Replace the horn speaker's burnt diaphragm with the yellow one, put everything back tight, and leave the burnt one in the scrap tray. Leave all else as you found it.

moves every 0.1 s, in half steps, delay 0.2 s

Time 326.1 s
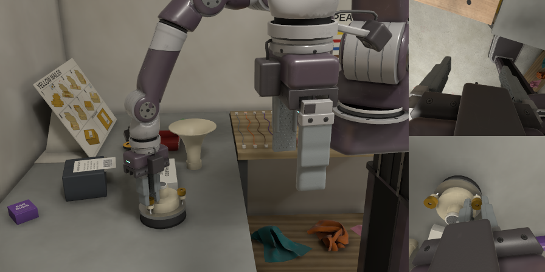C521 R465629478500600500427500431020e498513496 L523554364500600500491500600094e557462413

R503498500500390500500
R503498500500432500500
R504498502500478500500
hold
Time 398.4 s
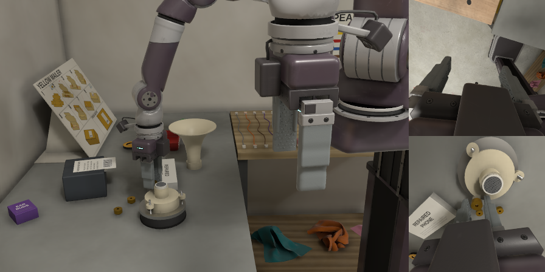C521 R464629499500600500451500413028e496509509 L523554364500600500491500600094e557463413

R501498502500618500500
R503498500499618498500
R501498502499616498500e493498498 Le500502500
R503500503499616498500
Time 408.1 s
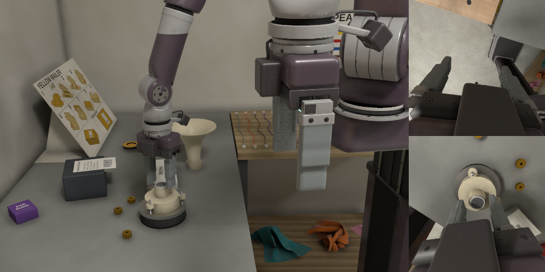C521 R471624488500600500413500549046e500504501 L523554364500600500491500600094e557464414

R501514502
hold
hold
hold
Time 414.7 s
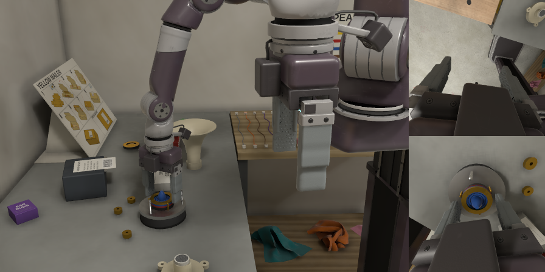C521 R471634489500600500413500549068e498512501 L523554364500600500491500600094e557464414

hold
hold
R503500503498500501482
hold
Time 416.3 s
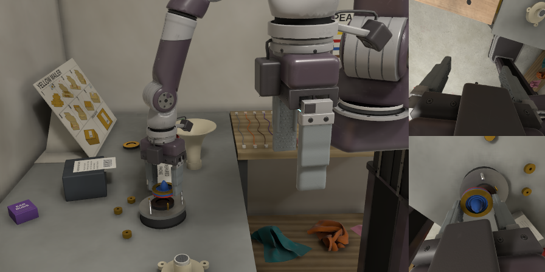C521 R474626483500600500410500543057e501506499 L523554364500600500491500600094e557464414

R543506416497474500500
R534522437497478500500
R521546460497486500500
R510570481
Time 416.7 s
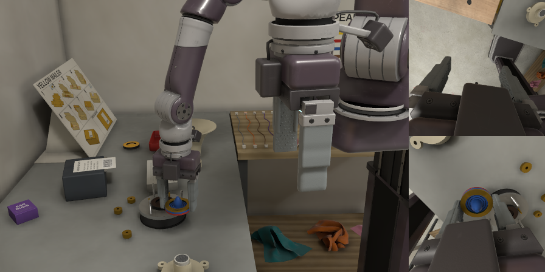C521 R483628465500600501403500525057e508507486 L524554364500600500491500600094e557463414

R503574495498498501500
R501560502
R501540502
R501520502
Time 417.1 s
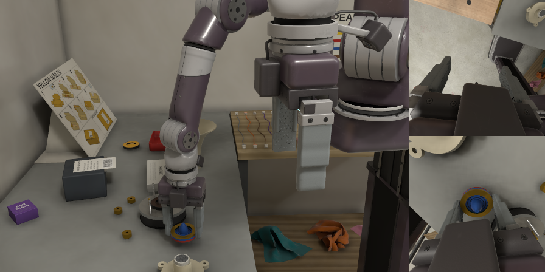C521 R485642460500600500402500520057e508519481 L523554364500600500491500600094e557463414

R503506503500500500500
hold
R500500503
hold
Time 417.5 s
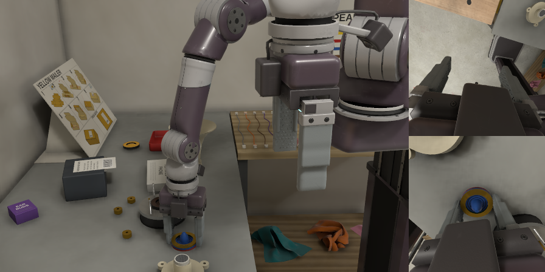C521 R485646460500600500402500520057e508525480 L523554364500600500491500600094e557463414

hold
R501500502500500500511
hold
hold
hold
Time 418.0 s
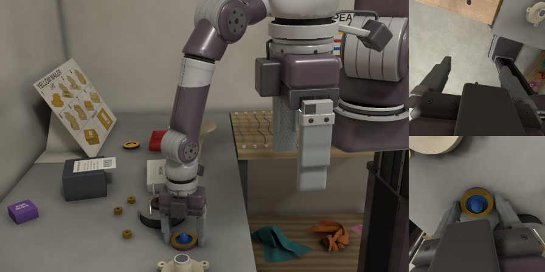C521 R485646460500600500402500520068e507525480 L523554364500600500491500600094e557463414

R501492502
R501478502
R503454503
R503426503
R499418511500502500500
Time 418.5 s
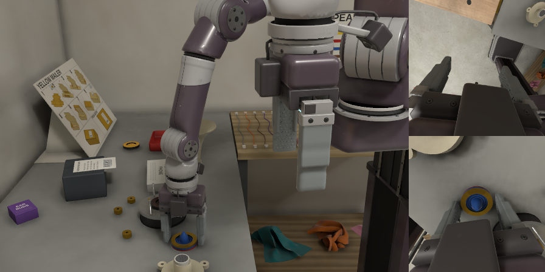C521 R485644460500600500402500520068e508523480 L523554364500600500491500600094e557463414

R491430530500508500500
R479454553502516499500
R465478577502524499500
R456494592500528500500
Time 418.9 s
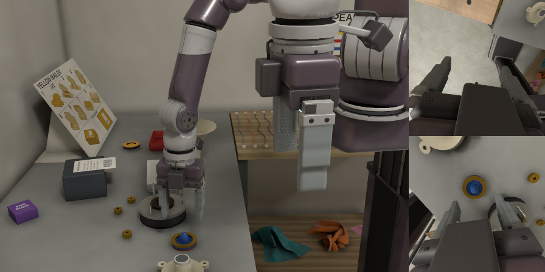C521 R484629463499600499403499522068e509509484 L524554364500600500491500600094e557463414

R456498595500528500500
R464498583502526499500
R477498560502518499500
R488500536501510502500
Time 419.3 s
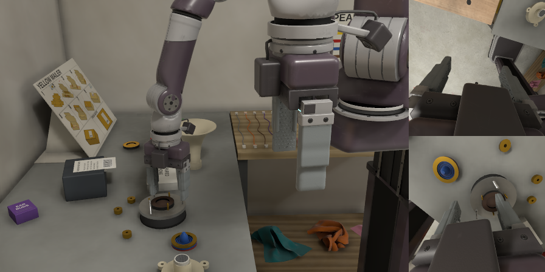C521 R475626481500600499409500541068e503505496 L523554364500600500491500600094e557463414

R494500515
hold
hold
hold
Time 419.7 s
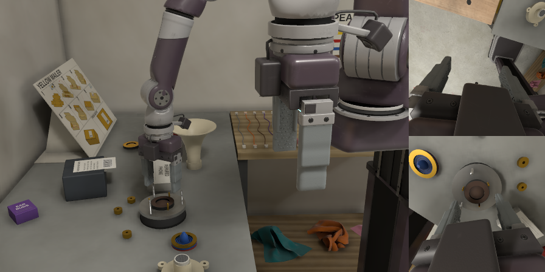C521 R471626489500600500413500549068e500505502 L523554364500600500491500600094e557464414

R503502503
R503508503
R503520503
R501530502
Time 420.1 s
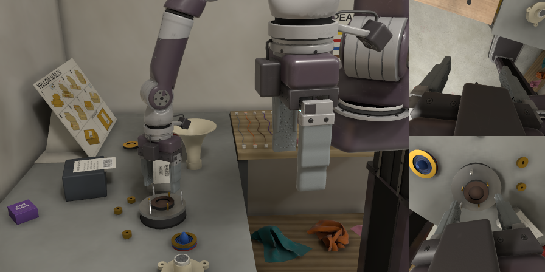C521 R471626489500600500413500549068e500506502 L523554364500600500491500600094e557463414

R501536502
R501536502
R504528502
R501516502
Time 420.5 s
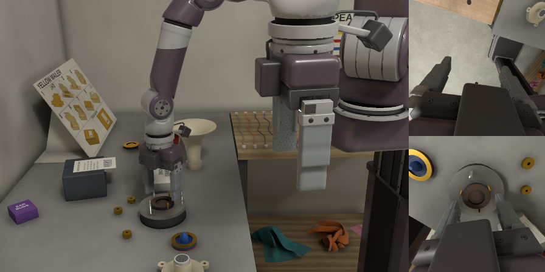C521 R471633489500600500413500549068e498511501 L523554364500600500491500600094e557464414

R501506502
hold
hold
hold
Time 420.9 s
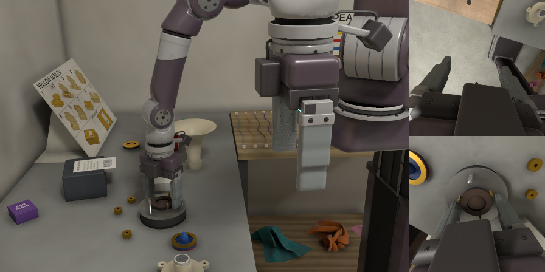C521 R471637489500600500413500549068e497515501 L523554364500600500491500600094e557463414

R501498502500500500482
hold
hold
hold
R501490502500500500492
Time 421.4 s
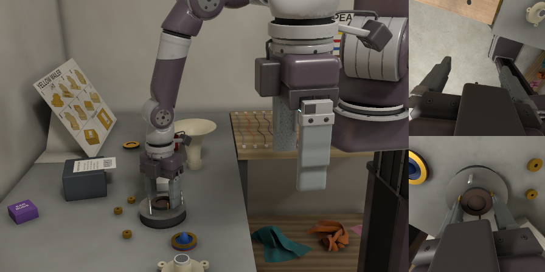C521 R472637489500600500413500549057e497515501 L523554364500600500491500600094e557463414

R501476502
R503450503
R502420506500502500500
R504402520499506498500
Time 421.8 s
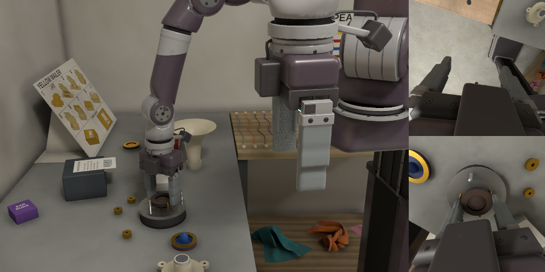C521 R472634489500600500413500549057e498513501 L523554364500600500491500600094e557463414

R501400543499510498500
R498416571500518497500
R494446597502524499500
R493472612502528499500
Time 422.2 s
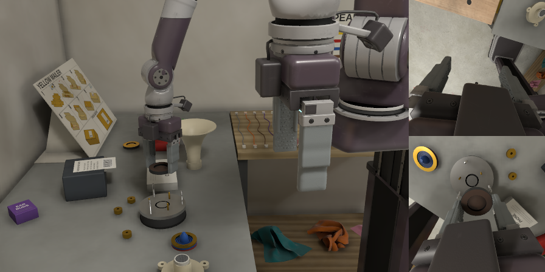C521 R471613495499600499416500554057e503496506 L524554364500600500491500600094e557463414

R494490616502530499500
R495496617502530499500
R496498616503530500500
R496500616503530500500
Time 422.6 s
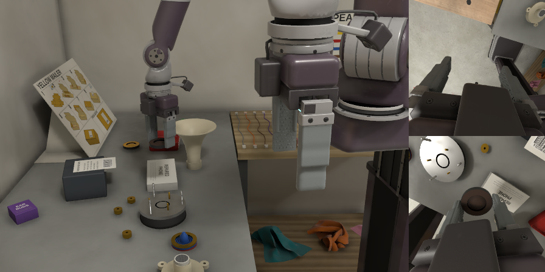C521 R469608519500600499429501571057e504489521 L523554364500600500491500600094e557464414

R496500616503528500500
R496498616502528499500
R495498617502530499500
R494500616503530500500
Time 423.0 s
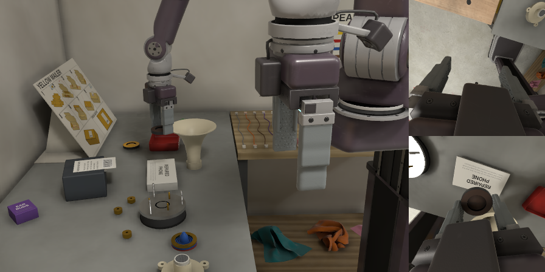C521 R468608543500600499446501584057e503490537 L523554364500600500491500600094e557464414

R495500615503530500500
R497502613503530500500
R495504615503530500500
R495520615503530500500
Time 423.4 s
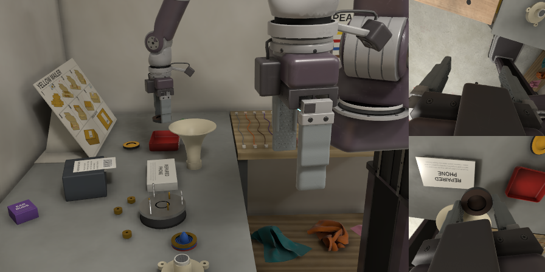C521 R466608568500600499467501594057e504493552 L523554364500600500491500600094e557464414

R495548615501530502500
R495574615501528502500
R494592610503528500500
R496584591503524500500
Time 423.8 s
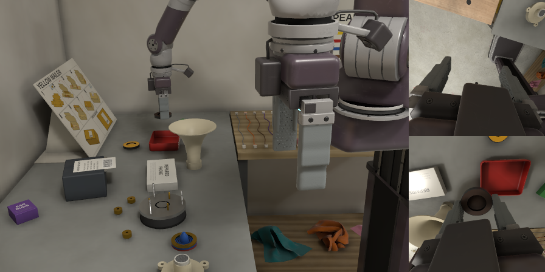C521 R464616592500600499489501599057e504503566 L523554364500600500491500600094e557464414

R501560561503516503500
R502532534503508503500
R503512513
hold
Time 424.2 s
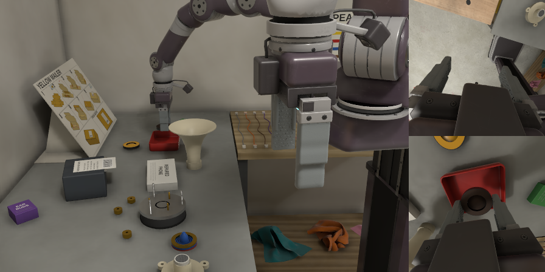C521 R463632609500600499504501600057e503525578 L523554365500600500491500600094e557464414

hold
R502498499
hold
R502498499
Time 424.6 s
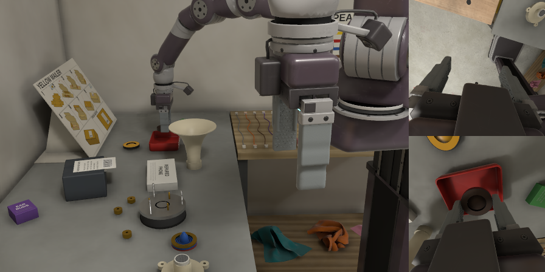C521 R463632610500600500504500600057e503527579 L523554364500600500491500600094e557464414

hold
R502498496
hold
hold
hold
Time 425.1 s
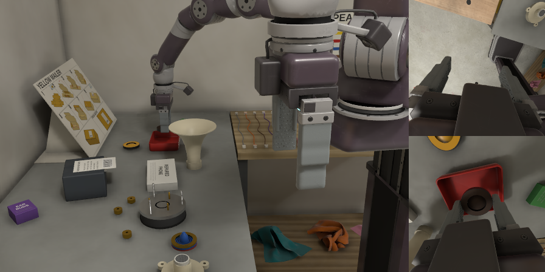C521 R463633610500600500504500600057e503527578 L523554364500600500491500600094e557464414

R500500497
R502502493
R502510490
R501518492
R501524494
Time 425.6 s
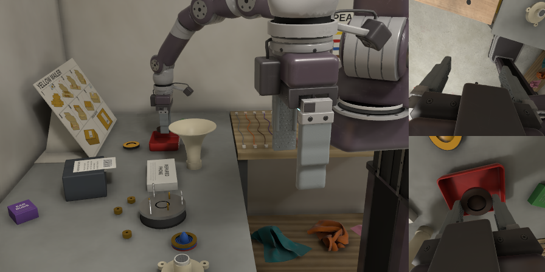C521 R463633609500600500504500600057e503527578 L523554364500600500491500600094e557464414

R502528499
R502530499
R502526499
R502520499
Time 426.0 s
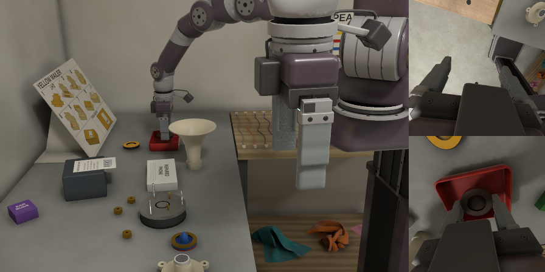C521 R463640608500600499504501600057e502532578 L523554364500600500491500600094e557464414

R502512499
R502504499
hold
R503498500
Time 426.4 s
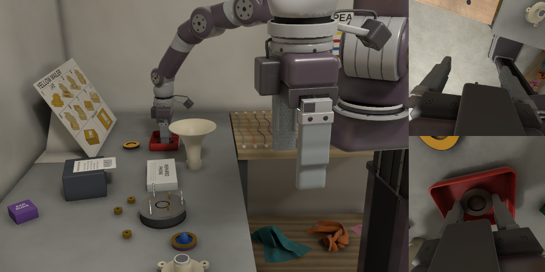C521 R463644608500600499504501600057e502537578 L523554364500600500491500600094e557464414

hold
R502498499500502500511
hold
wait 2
R503496500
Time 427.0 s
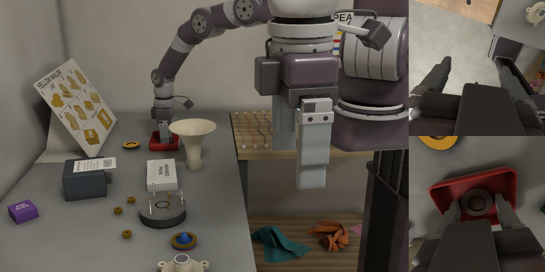C521 R463644608500600500505500600068e502537578 L523554364500600500491500600094e557464414

R503484500
R502470499
R503446497
R502422499
R502408499
